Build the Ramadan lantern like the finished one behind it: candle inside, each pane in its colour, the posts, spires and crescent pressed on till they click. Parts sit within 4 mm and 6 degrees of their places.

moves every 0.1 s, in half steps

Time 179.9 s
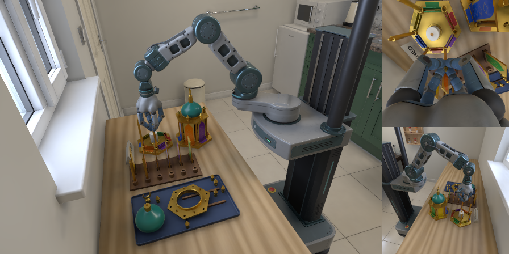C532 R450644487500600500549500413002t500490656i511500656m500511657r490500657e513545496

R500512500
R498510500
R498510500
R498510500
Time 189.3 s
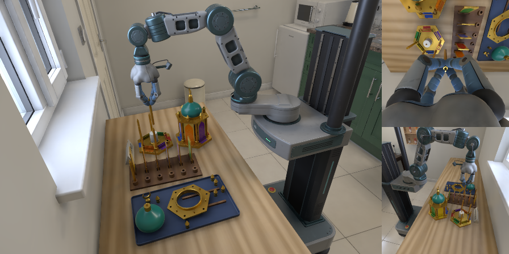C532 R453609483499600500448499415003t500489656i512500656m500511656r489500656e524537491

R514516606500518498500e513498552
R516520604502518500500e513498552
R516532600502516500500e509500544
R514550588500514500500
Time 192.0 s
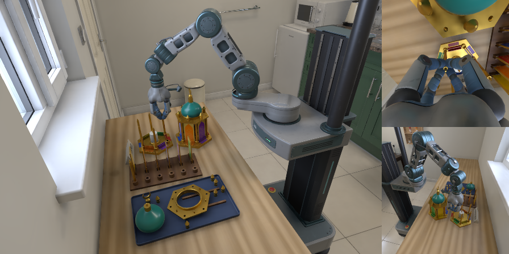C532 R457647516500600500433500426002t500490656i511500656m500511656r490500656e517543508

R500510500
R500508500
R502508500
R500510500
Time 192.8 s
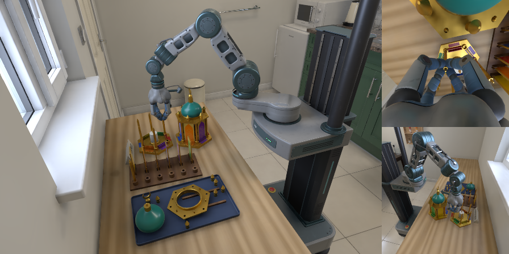C532 R457649517499600500433499426002t500490655i511500656m500511656r490500656e516543508

R498502500t500535470m500451447r548500448
hold
hold
hold
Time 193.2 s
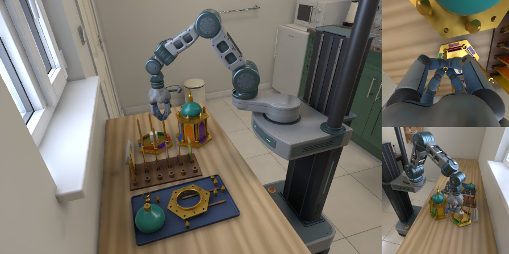C532 R457649517500600500433500426002t500490655i511500656m500511656r490500656e516543508

hold
hold
R500500500
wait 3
Rt500529477i458500461m500457460r542500460
Rt500512493i481500488m500481488r519500488
Rt500499500i501500500m500501500r499500500
Rt500497500i503500500m500503500r497500500
Rt500496500i505500500m500505500r495500500
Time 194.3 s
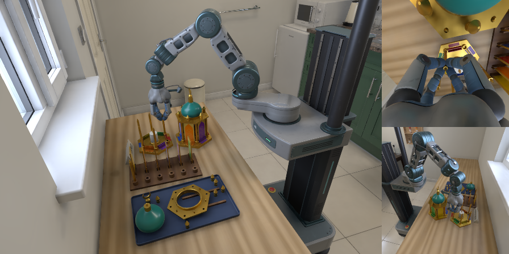C532 R457648517500600500433500426008t500487656i514500656m500514657r487500657e517543508

Rt500493500i507500500m500507500r492500500
Rt500492501i507500500m500508500r492500500
Rt500495501i505500501m500505501r494500501
R500498500t500498501i502500501
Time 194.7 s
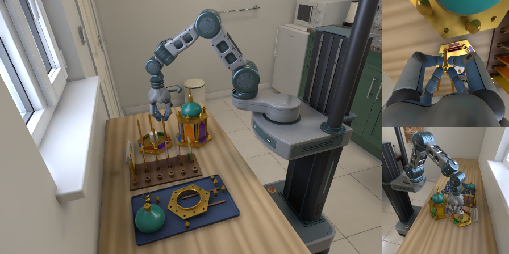C532 R457649517500600500433500426022t500479657i521500657m500521657r479500657e516543508

R500476500r499500501
R498450498
R496442486
R493450472
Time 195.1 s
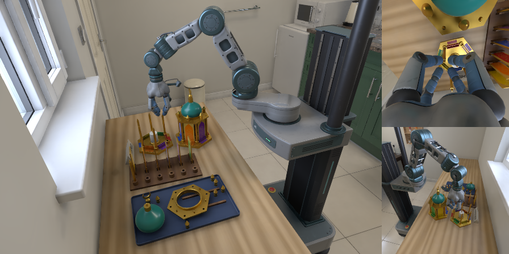C532 R457639515500600500433500426023t500479657i521500657m500521657r479500657e520541507

R483470444
R474486415
R470496395
R468498391
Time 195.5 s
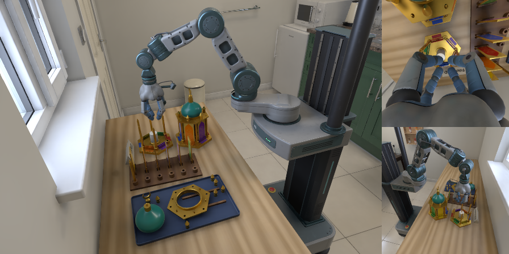C532 R451636496500600500433500426023t500479657i521500657m500521657r479500658e518541498

R468498391
R468498391
R468496391
R468496391500498500500
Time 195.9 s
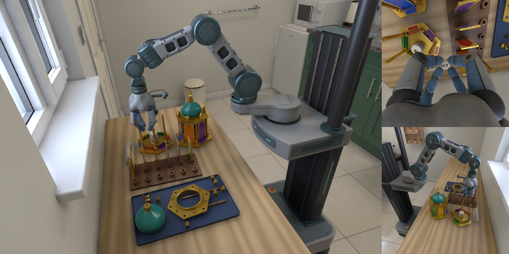C532 R445635473500600500433500426023t500480657i521500657m500521657r479500657e512544486

R468496391
R468496391
R468496391
R468500393
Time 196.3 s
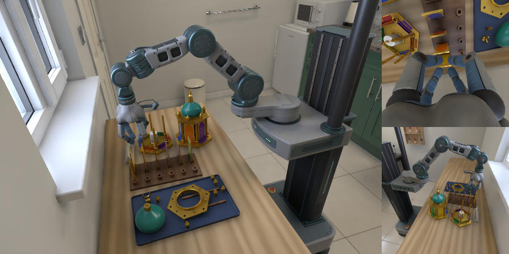C532 R438634450501600500433501426023t500480657i521500657m500521657r479500657e505551472

R470508399
R474518413500498502500
R483526444
R492530474
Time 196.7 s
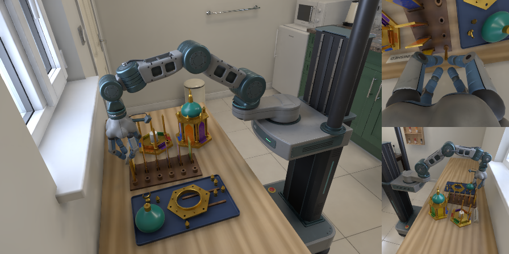C532 R434639434500600501434501425023t500480657i521500657m500521657r479500657e500560460

R498524494
R498514498
R500506498
hold
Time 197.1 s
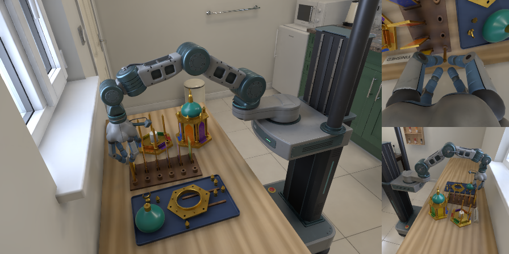C532 R434641433500600500434500425023t500480657i521500657m500521657r479500657e499561459

hold
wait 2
R500512502
R502524502
R502528502
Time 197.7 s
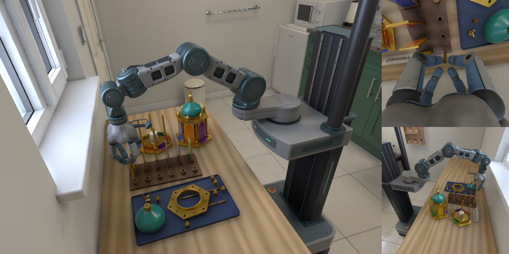C532 R434644433500600500434500425023t500480657i521500657m500521657r479500657e499562459

R500526502
R500526502
R500522500
R500512500
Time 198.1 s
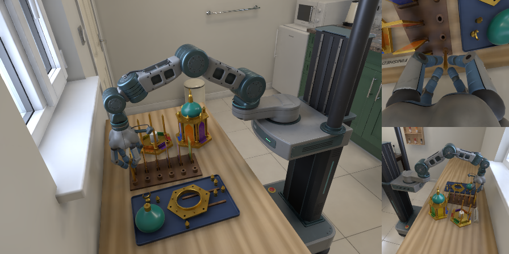C532 R434649434500600500434500425023t500480657i521500657m500521657r479500657e498563459

hold
R500500500
Rt500504500i495500500m500495500r505500500
hold
Rt500504500i495500500m500495500r505500500
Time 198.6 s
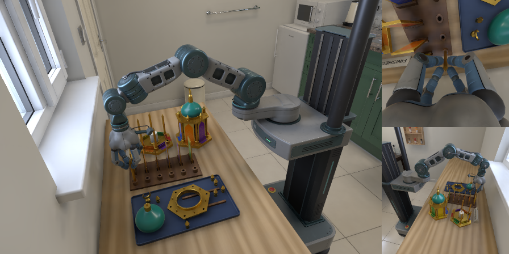C532 R434650434500600500434500425017t500482657i518500657m500518658r482500658e498564459

Rt500504500i495500500m500495500r505500500
Rt500504500i495500500m500495500r505500500
Rt500504500i495500500m500495500r505500500
Rt500504500i495500500m500495500r505500500
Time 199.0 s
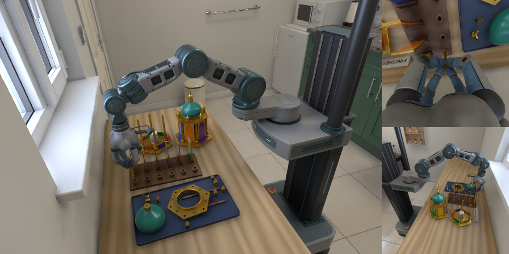C532 R434650434500600500434500425008t500486657i513500658m500513658r486500658e498563459

Rt500502498i495500497m500495497r505500497
Rt500509494i484500490m500484490r516500490
Rt500516490i474500482m500474482r526500482
Rt500518489i472500480m500472480r529500480
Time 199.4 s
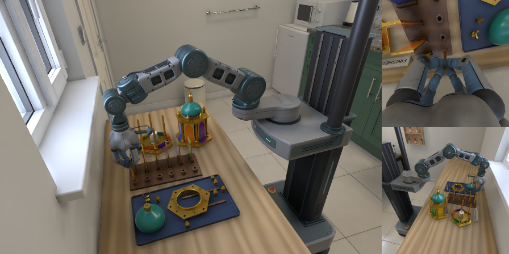C532 R434650434500600500434500425004t500488656i511500657m500511657r488500657e498564459

Rm500473482r528500481
Ri473500481
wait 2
R500488500
R500474500
